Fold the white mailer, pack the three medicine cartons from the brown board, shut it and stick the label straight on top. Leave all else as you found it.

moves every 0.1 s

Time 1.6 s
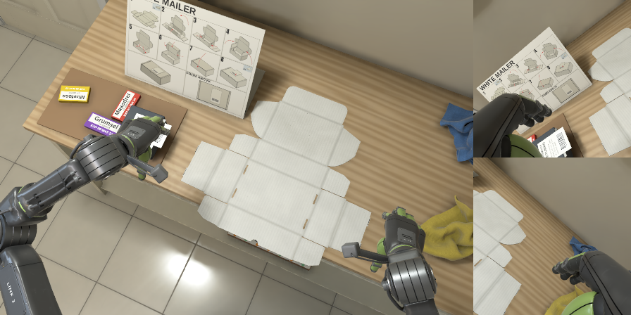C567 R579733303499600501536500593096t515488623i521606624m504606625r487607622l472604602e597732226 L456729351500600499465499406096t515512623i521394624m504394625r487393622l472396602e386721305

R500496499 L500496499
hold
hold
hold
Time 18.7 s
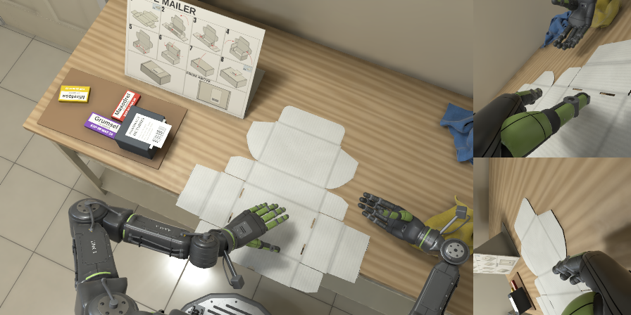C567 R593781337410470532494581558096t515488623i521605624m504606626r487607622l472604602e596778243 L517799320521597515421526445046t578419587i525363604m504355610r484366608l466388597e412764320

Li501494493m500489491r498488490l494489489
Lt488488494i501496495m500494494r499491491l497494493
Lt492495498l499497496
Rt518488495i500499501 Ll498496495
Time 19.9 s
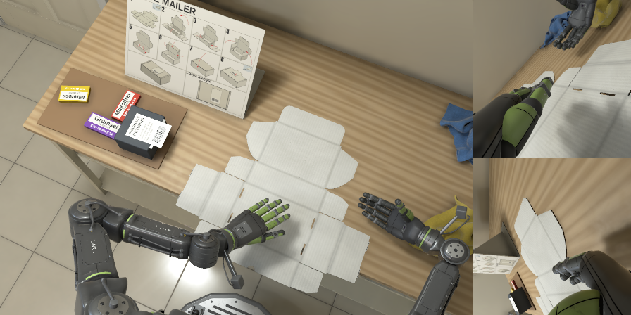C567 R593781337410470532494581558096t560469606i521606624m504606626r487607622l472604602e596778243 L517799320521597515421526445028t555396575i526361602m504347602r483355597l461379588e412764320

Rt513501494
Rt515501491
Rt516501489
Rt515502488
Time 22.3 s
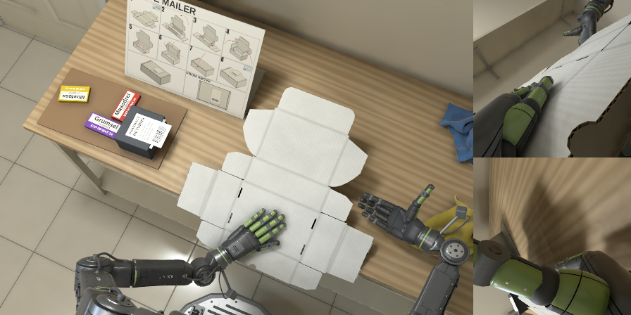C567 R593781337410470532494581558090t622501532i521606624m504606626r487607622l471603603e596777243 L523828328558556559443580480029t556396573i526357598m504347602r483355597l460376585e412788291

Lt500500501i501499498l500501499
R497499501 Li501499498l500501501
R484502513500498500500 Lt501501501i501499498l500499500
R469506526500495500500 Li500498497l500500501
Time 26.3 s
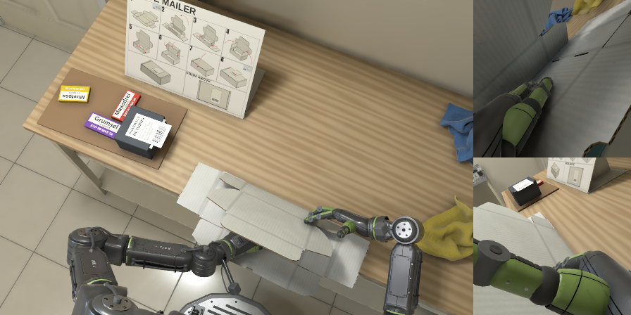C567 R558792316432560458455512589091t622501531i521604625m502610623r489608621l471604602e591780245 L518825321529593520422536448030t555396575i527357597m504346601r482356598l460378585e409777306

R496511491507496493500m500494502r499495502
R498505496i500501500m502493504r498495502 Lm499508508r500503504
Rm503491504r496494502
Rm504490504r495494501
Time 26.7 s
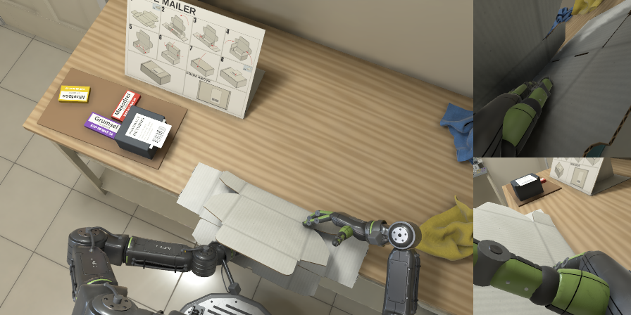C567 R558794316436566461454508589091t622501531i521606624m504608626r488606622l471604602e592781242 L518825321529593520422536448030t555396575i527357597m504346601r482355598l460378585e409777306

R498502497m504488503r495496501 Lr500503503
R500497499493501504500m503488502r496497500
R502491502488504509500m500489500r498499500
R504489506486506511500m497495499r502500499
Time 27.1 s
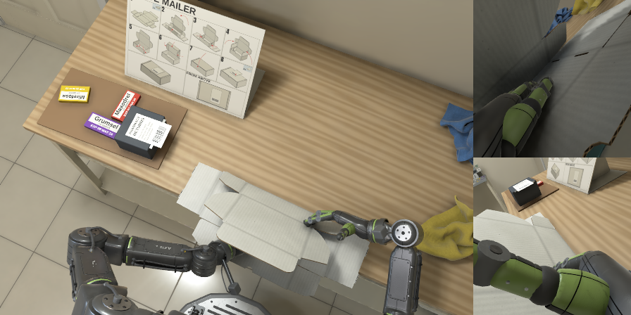C567 R558792316430558458456512589088t622501531i521606624m507601627r484605622l471604602e592780244 L518825321529593520422536448030t555396575i527357597m504346601r482355598l460378585e409777306

R506488508486507511500m494501497r505502499 Lm499508509
R506489511486507511500m492509496r505503499
R506492512487507510500m492512496r502502500 Li499503504r500503503
R506495514488507510500m495515496r500501500
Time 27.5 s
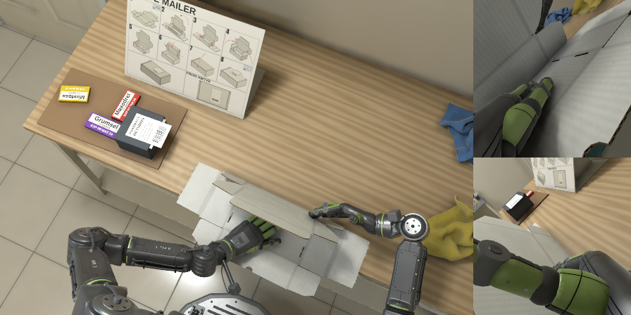C567 R560786320418537457463523590090t622501531i521606624m501605623r488608621l471604602e591779248 L518825321529593520422536448030t555396575i527356597m504346602r482355598l460378585e409777306

R507497515488508510500m500510499r499499501 Lm499508508
R507499517487509509500m504505501r499498501 Li500502502m499507508
R507497518487509509500m505495503r499497502
R507497517488509508500m503493503r498497501 Lm499508508
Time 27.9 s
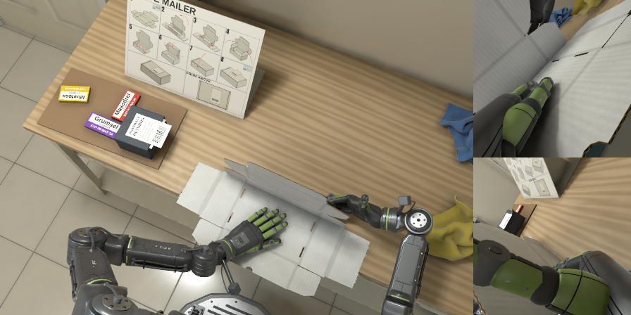C567 R563784328409516462470535589093t622501531i521606624m503612624r487607622l471604602e590777254 L518825321529593520422536448030t555396575i527356597m504346601r482355598l460378585e409777306

R506497515488510507500m501494502r499497501 Li500503503m499508508r500502503
R505497514488510507500r499499500
R505498513489510507500m500498500r501500499 Lm499508508
R506498510489511507500r502502498 Li499503504m499509509
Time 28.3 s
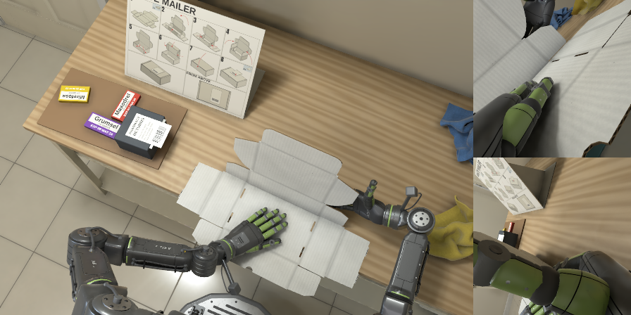C567 R566783336403497477479549584090t622501531i521606624m504606626r487605622l471604602e589776256 L518825321529593520422536448030t555396575i527356596m504346601r482355598l460378585e409777306

R507497506488511507500r502502499 Lr501504503
R513498500489511507500r501502500
R520499495491511506500r500500501 Lr500503502
R521501493499505500500 Li499504503
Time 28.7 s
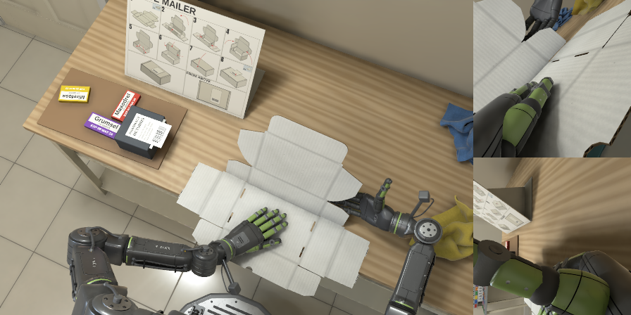C567 R573782336401486494487560579090t622501531i521606624m504606625r488608621l471604602e590778251 L518825321529593520422536448030t555396575i527356597m504346602r482356597l460378585e409777306

R517501495508498494500 Lm499509509r500504504
R515502497513494491500 Li500503502
R514502497514493490500 Li500504504
R513502496514493491500 Lr501503504
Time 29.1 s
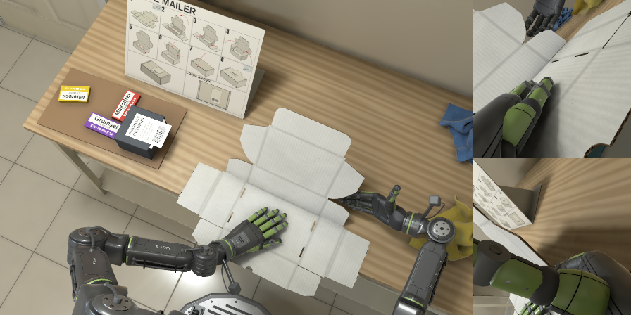C567 R579784334401502485487545588090t622501531i521606624m504606625r488607622l471604602e593774253 L518825321529593520422536448029t555396575i527357597m504347602r482356598l460378585e409777306

R513502495514494491500 L496506499
R513502495514494490500 L496499498496500505500
R513502494514494490500 L495490497496501505500i499504505r500502502
R512502493514493491500 L495484496497502504500r500501501e499486515
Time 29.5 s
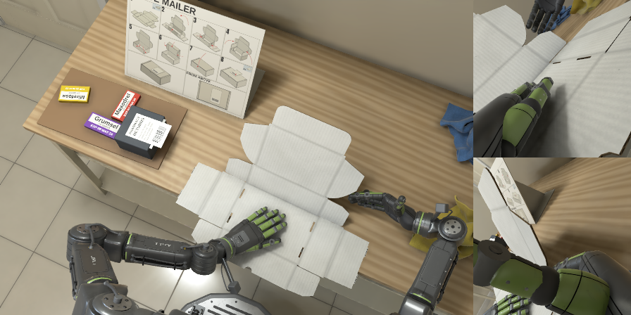C567 R586786331404520478484528595090t622501531i521606624m504606625r488607622l471604602e596770255 L517822320527595518421532448025t555396575i526361601m504352607r483358601l460378585e409775308

R511501493514493491500 L494479496498503504500i500498499r500498498
R511501493514494491500 L490475498497507505500i501496496m500498499r500497497
R511501492514494490500 L485474501495511507500m501493493
R511501492514494490500 L482474503494513507500m501493493
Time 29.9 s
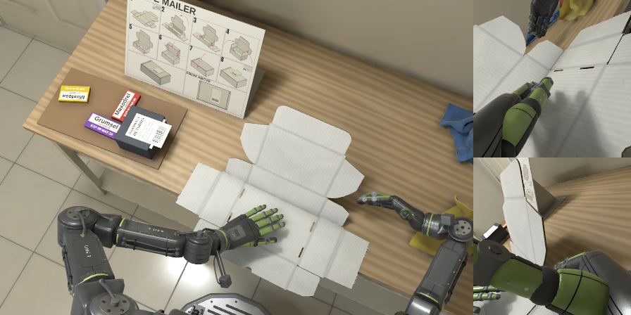C567 R591788328411539475477509597090t622501531i521606624m504606625r488607622l471604602e598768256 L512812320520597510413523457028t555396575i527357598m504350606r483355598l460378585e406764316

R510501492514493491500 L482474504494514507500i500499499
R510500492513493491500 L483474505495514508500m500498498
R510499492513494491500 L484473505495513508500m500499499
R510499491514494491500 L485473505494513507500
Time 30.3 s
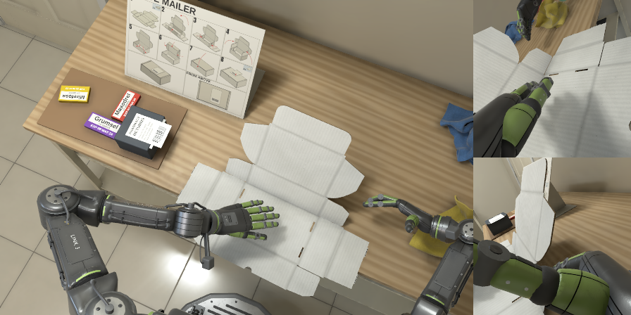C567 R596789325420556477468493595090t622501531i521606624m504606625r488607622l471604602e600766255 L504801322510599499404510475030t555396575i527356597m504347602r483355598l460378585e401746323

R509499491513494491500 L486475505494513507500
R505498494508496494500 L491484503496508504500
R501499498503498498500
L499499499
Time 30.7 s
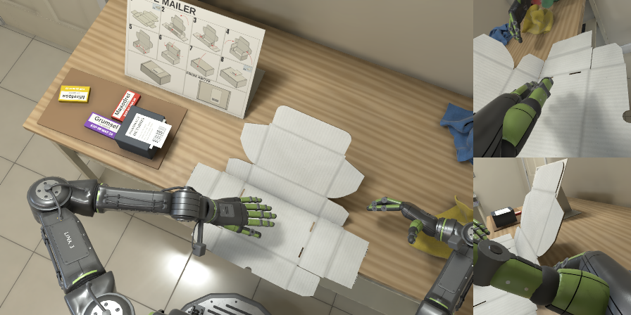C567 R599789324426563479463486592090t622501531i521606624m504606625r488607622l471604602e601766253 L501796323505600494401504484030t555396575i527356597m504346602r483355598l460378585e399737325

hold
hold
Lt501502502i500504504m500507506r500501501
Lt499508509i502509509m500547525r501523517l500506506
Lt494515515i502521518m501597508r504576519l505540520
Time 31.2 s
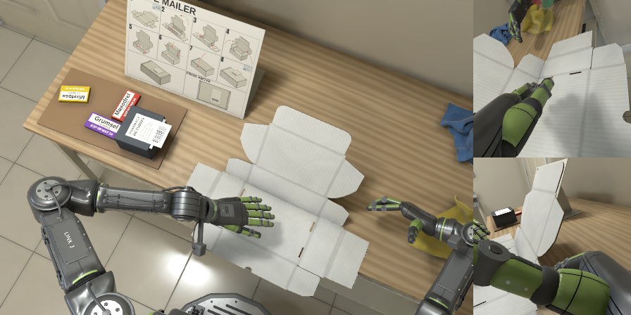C567 R599789324425563479462486592090t622501531i521606624m504606625r488607622l471604602e601766253 L501795323505600494401504484027t555397576i527359599m504352607r483356599l460378585e399737325

Lt484520516i502525518m501601460r507603481l514577502
Lt480516511m500563439r506577445l517575466
Lt485510505i500511506m500518458r503532447l505544452
Lt492505501i500507503m500501488l505510469
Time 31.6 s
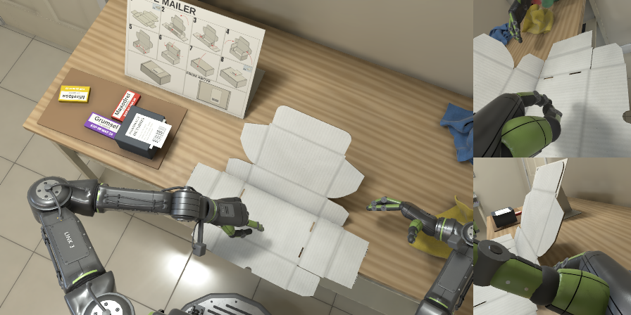C567 R599789324425563479463486592090t622501531i521606624m504606625r488607622l471604602e601766253 L501796323505600494401504484000t535418594i529385619m505461570r490463568l475464567e399737325

Rl501500500 Lt497503501m500499494r500500494l504499492
Rt500500499 Lt500503501r500499495l502499496
Rt501510505i501506498m500502500 Lt500502501
Rt498539519i502518491m500514497r499506498l500501499 Lt500501500r500500498
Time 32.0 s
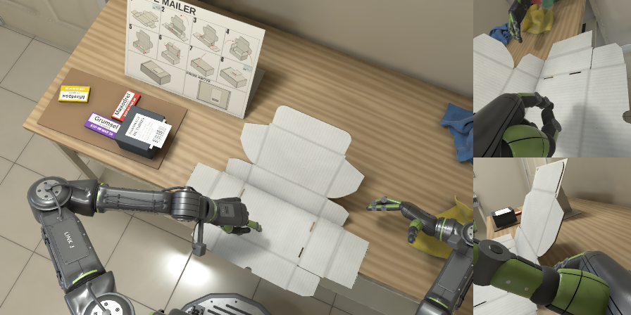C567 R599789324425563479463486592089t622503532i521607624m504607625r488607622l471604602e601766253 L501796323505600494401504484000t533422595i529390621m505460564r490462559l478463556e399737325

Rt479570532i504527484m500523494r497518492l497507496 Lr500500499
Rt449583534i504530477m500535485r496526487l493513490
Rt436566525i503519483m500529484r496528481l491513489
Rt450537512m500518487r498515488l493511488
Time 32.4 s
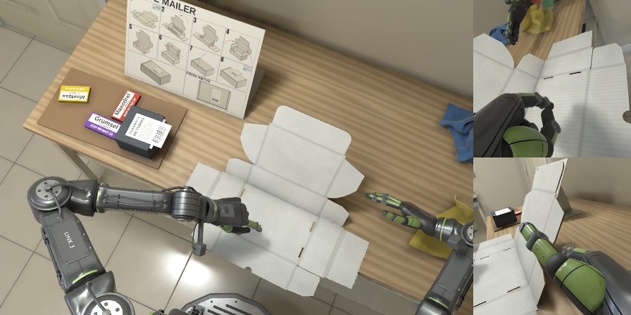C567 R599789324425563479463486592036t583589571i525637605m504643612r484634609l464616593e601766253 L501796323505600494401504484000t532422595i529390621m505460564r490463559l478463555e399737325

Ri501505495m500509492r499508493
Rt491503503i501501499m500497502r499501499
Rt496494509i502491508m500459520r500482512l500495505
Rt492486515i503479515m501407507r504427516l505459519
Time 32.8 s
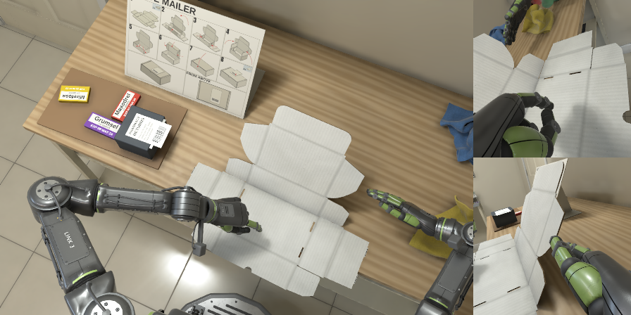C567 R599789324425563479463486592026t556602576i526639602m504647609r483640603l461622586e601766253 L501796323505600494401504484000t532422595i529390621m505460564r490463559l478463555e399737325

Rt484480516i502474517m501400460r507400479l514423501
Rt480484511i501482510m501437439r506422447l516426465
Rt485489504r503468446l505458453
Rt492495501i500496502l506491467
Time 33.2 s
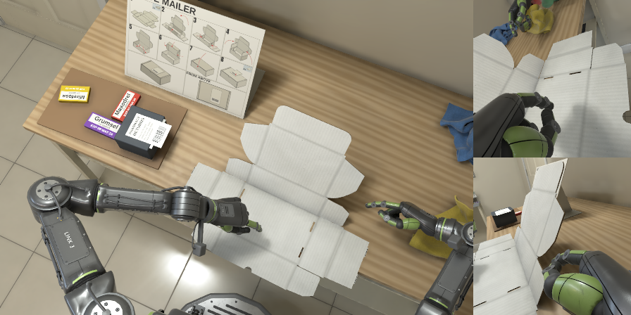C567 R599789324425563479463486592000t537583594i529613620m505540573r490536577l473538576e601766253 L501796323505600494401504484000t532422595i529390621m505460564r490463559l478463555e399737325

Rt497497501m500500495l504501492
R499499499500501499500t500498501r500501495l501501496 L500500500500501501500
R494505502497505495500i500499500 L503503508501507502500
R489513506494509490500r500501497l500500498 L506506518501513502500
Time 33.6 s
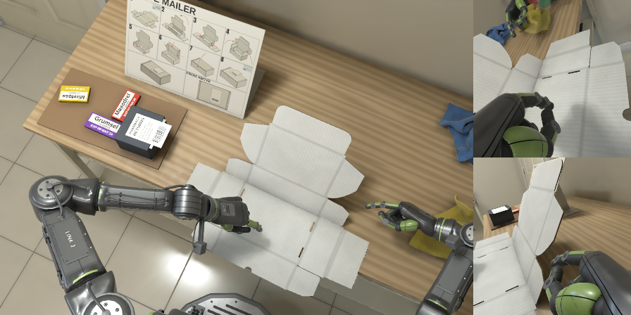C567 R598790324426564480464487592000t532579595i529610622m505540564r490537561l478537556e601767251 L501796324504600494401503486000t532422595i529390621m505460564r490463559l478463555e401737326

R486517509493511487500 L508507523501516502500e519494512
R485517510493511487500 L509507524502517502500
R484517509493511487500 L510507524502517503500
R484516509494511488500 L510508523502517503500
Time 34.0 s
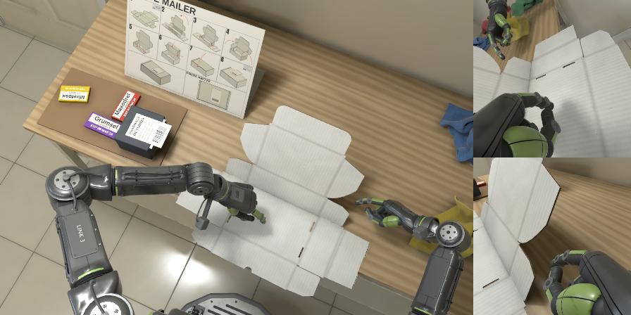C567 R592799329438577483481506598000t533578595i529610621m505540564r490537559l478537555e599773245 L505800336498600495401498514000t532422595i529390621m505460564r490463559l478463555e410736331

R490509506496507492500 L511507522502517502500
L511508520502517502500
R499499499 L507512512501511501500
R498500498 L502515504
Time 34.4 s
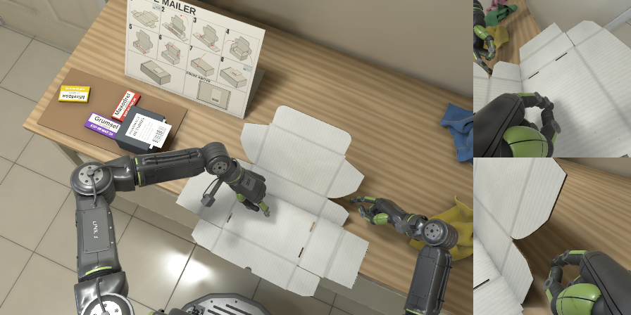C567 R590802331442580484487510599000t533578595i529610621m505540564r490537559l478537555e598774244 L510805344494600498407495535000t532422595i529390621m505460564r490463559l478463555e421740334

R487505490 L499517500501500500500
R476511480e497513475 L499517499
R478506476504499500500 L499511499
R486495476508498500500 L499504499
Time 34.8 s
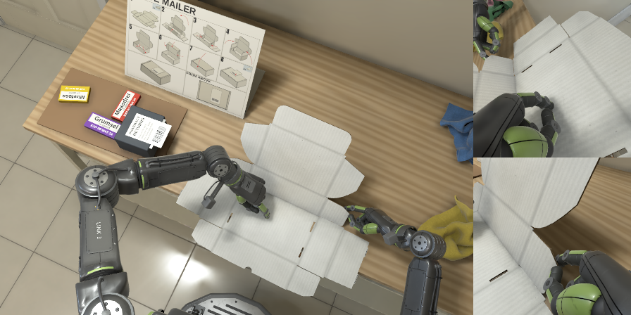C567 R583805324443581486487508599000t533578595i529610621m505540564r490537559l478537555e597778235 L510811345495600498407496536000t532422595i529389621m505460564r490463559l478463555e422743334

R490492480512497500500 Li499501501
R490494484515495499500
R487495488516495498500 Li499502501
R484496491516496497500
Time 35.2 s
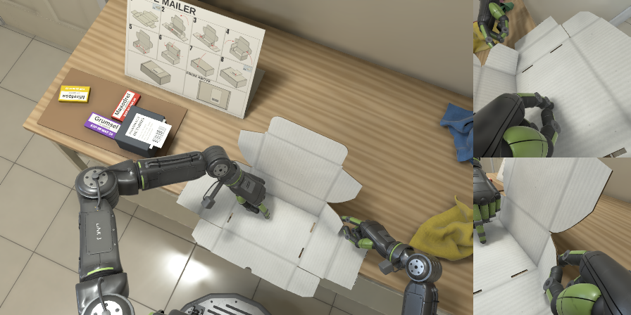C567 R579803318445583498482490598000t533578595i528610621m505540564r490537559l478537555e595782222 L510811345496600498407497536000t532422595i530389621m505460564r490463559l478463555e422743334

R481498495517497496500
R480499500517497496500i502500500 Li498503501
R480500504517499496500
R480501506517500495500
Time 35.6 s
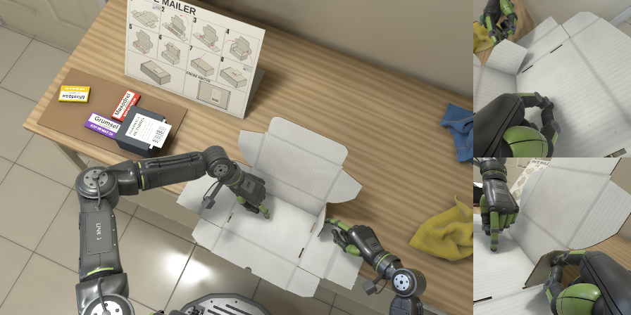C567 R571802317450585517477468592000t533578595i528609622m505540564r490537559l478537555e588787215 L510811344496600498407497536000t532422595i529389621m505460564r490463559l478463555e422743334

R479502510516501494500i502502499
R479503515515501492500 Li498503502
R481505521514501490500 Li498504502
R486507526512501489500
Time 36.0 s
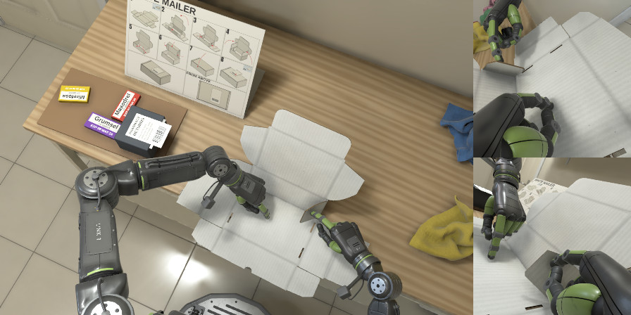C567 R563804323460583538473449582000t533578595i529610621m505540564r490537559l478537555e579792214 L510811344496600498407497536000t532422595i529389621m505460564r490463559l478463555e422743334

R492511528510501490500 Li498503501
R497513526508501491500i500501500
R499509516505501494500 Li498504501
R500503505
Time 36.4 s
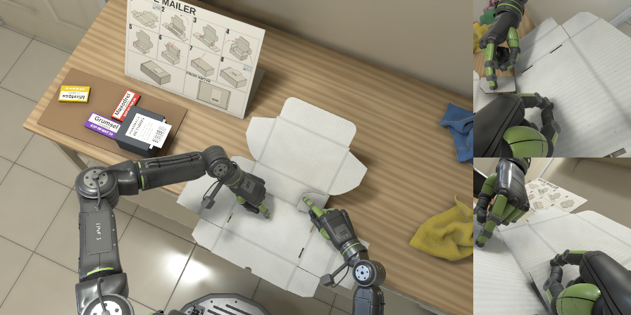C567 R561809336473582551467443575000t533578595i530611621m505540564r490537559l478537555e575795221 L510811344496600498407497536000t532422595i529389621m505460564r490463559l478463555e422743334

Ri499500500 Li498505502
Ri499499500
Ri499499501
Li498505502
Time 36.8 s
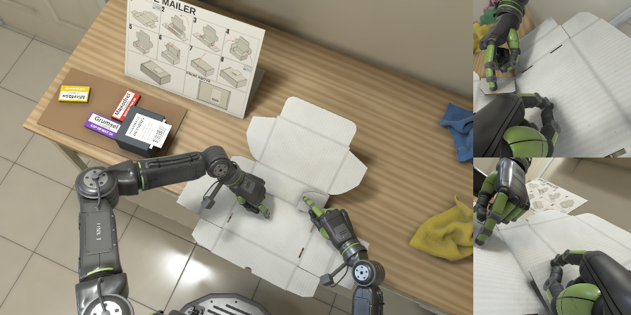C567 R561809336473582551467442575000t533578595i529611621m505540564r490537559l478537555e575795221 L510811344496600498407497536000t532422595i529389621m505460564r490463559l478463555e422743334

R501500500i499499501
Ri499498500 Li498506502
hold
Ri499499500
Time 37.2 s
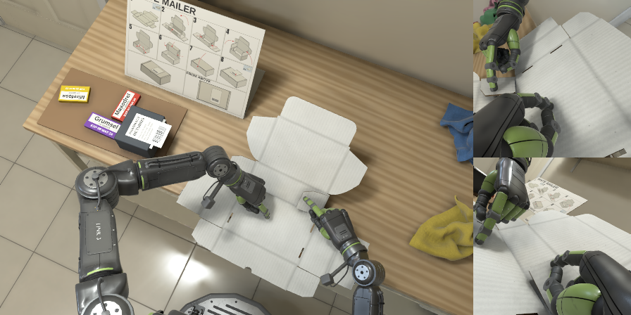C567 R561809336473582551467442575000t533578595i529610621m505540564r490537559l478537555e575795221 L510811344496600498407497536000t532422595i529390621m505460564r490463559l478463555e422743334

hold
hold
R505491488499499501500
R510481478497498502500
R515476479496497503500 Li498506502
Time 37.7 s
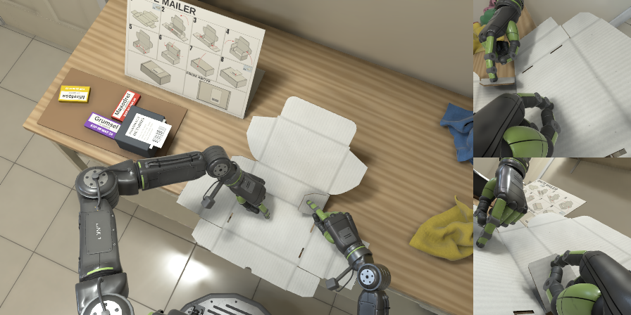C567 R563806331471582549466443575000t533578595i528610621m505540564r490537559l478537555e578793218 L510811344496600498407497536000t532422595i529390621m505460564r490463559l478463555e422743334

R520474486495497503500i501500500e520490499
R524473496494498502500 Li499506502e502495502
R523474499494498501500
R516484482500500500500
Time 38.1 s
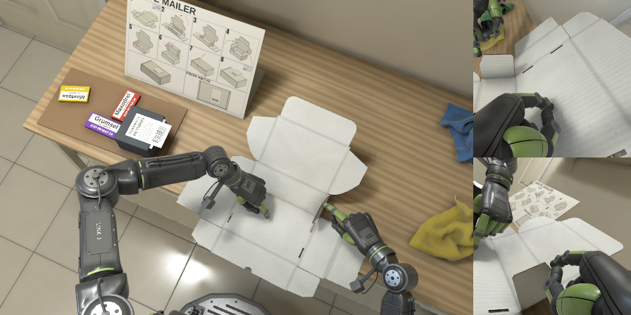C567 R573794328467585541465448578000t533578595i529609622m505540564r490537559l478537555e588788220 L510811344496600498407497536000t532422595i529390621m505460564r490463559l478463555e422742334

R508494460507502500500 Li498506502
R500499448510503499500
R494501448511504499500e469502440 L497502499
R489503450511504499500e458501443 L497495500i498506502
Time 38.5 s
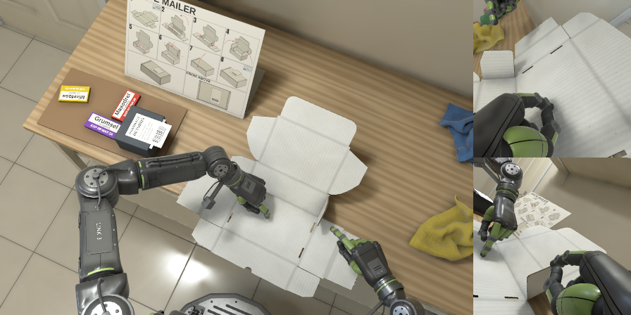C567 R574793308470579553468439573000t533578595i529610622m505540564r490537559l478537555e581788196 L510811344496600498407497536000t532422595i528390621m505460564r490463559l478463555e422742334

R485504452512504499500e450498447 L499487500
R480507454512504499500e442495453 L507482496i500502501
R475511456511503499500e435493460 L516483489i501496499
R473517459511503499500e433489468 L527488483i502495498
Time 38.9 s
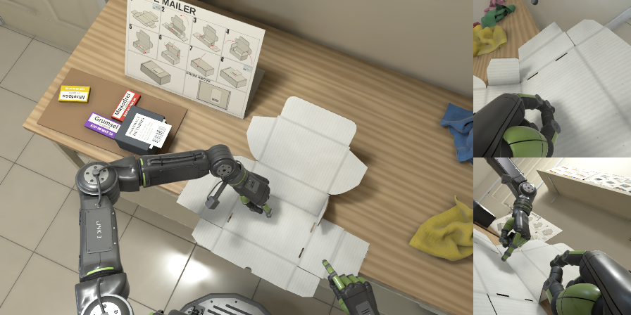C567 R568796291475571566470429564000t533578595i529610622m505540564r490537559l478537555e556786175 L512805343494600498407495535000t532422595i527395623m505460564r490463559l478463555e424739335

R472524462511504500500e443482472 L533495480i501496498
R471531468511504500500e456480478 L523503487
R469535475512504499500e466486488 L507510496i500499500
R465536488513504499500e474495499 L500514500
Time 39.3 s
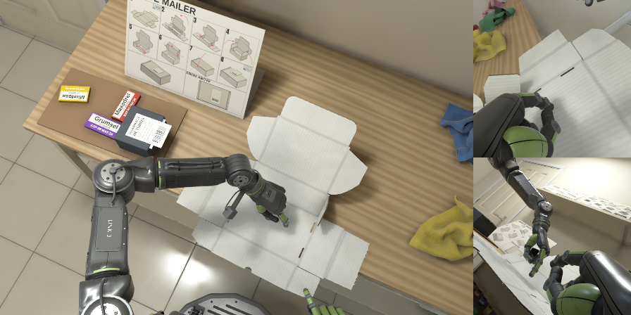C567 R556807275479559578473420553000t533578595i529610622m505540564r490537559l478537555e535779165 L523805337494600499407495535000t532422595i529391621m505460564r490463559l478463555e432740337

R461536500512504498500e481504509 L499514500
R460535509511504498500e478511519 L499513500
R462530513509503499500e479514523 L499512500
R477517509505501499500e490509515 L500508500
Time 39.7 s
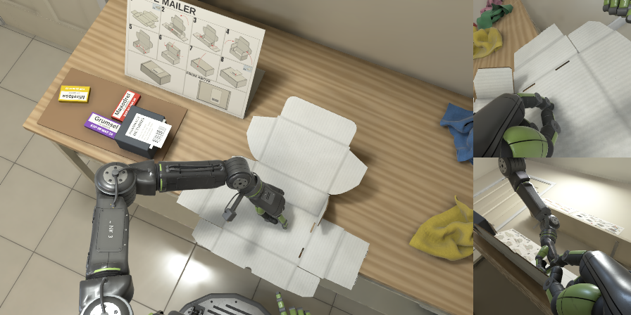C567 R537824277486542589475411538000t533578595i529610622m505540564r490537559l478537555e525782173 L523811337495600499407496535000t532422595i529390621m505460564r490463559l478463555e432743336

R493505503e499503504
Re502500500
R502500500500500500500
L500506500
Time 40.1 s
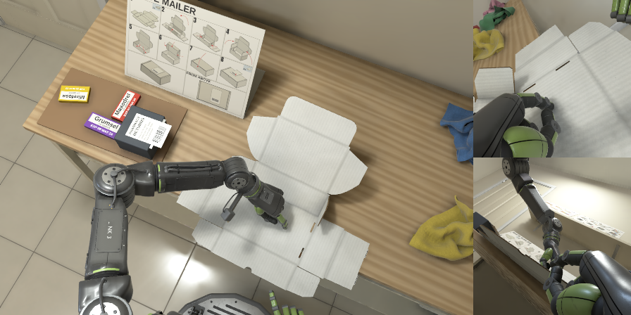C567 R535825278486541590474411537000t533578595i529609622m505540564r490537559l478537555e524783174 L523811337497600498407498535000t532422595i529390621m505460564r490463559l478463555e432743336

hold
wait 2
Li498501500
R502500501
hold
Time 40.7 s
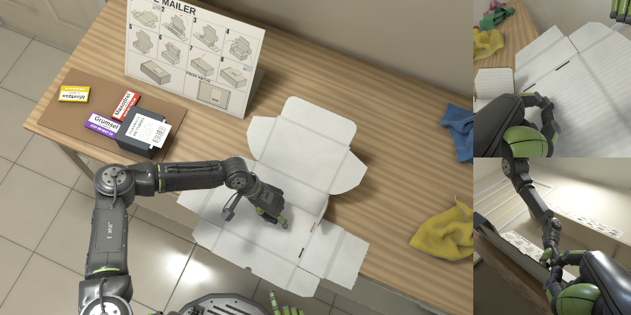C567 R535825278487541590474411537000t533578595i529609622m505540564r490537559l478537555e525783174 L523811337497600498407498536000t532422595i529390621m505460564r490463559l478463555e432743336

hold
Li498502501
hold
R498504507
R493511519e506510512 Li498503502
R493508524e510512512
